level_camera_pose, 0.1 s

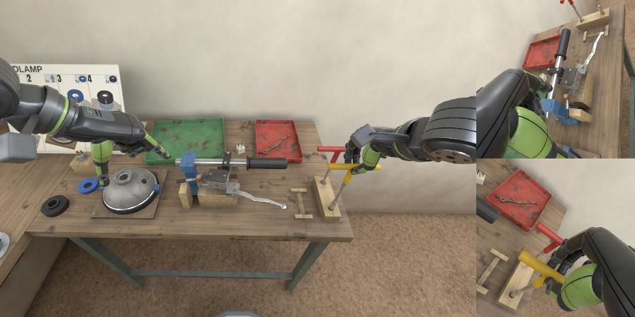R 257 365 311, 0 100 1, 1 -1 100, 9, tips 17 40 122, 23 64 124, 4 64 123, -10 40 67, -22 39 60. L -194 316 272, 0 100 1, -82 1 -57, 72, tips 15 12 123, 16 -106 124, 7 -43 75, -10 -40 66, -22 -39 59. Base. Head 0 47. Camera 1354, 0 73 68, 100 0 0
R564591328500600501501499600009t500500500i500500500m500500500r500500500l500500500 L452579318500600501418501443072t500500500i500500500m500500500r500500500l500500500 B500500500 E500500

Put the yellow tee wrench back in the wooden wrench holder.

R564592328500600501501499600000t501514494i499492498m500493497 Ll500500499
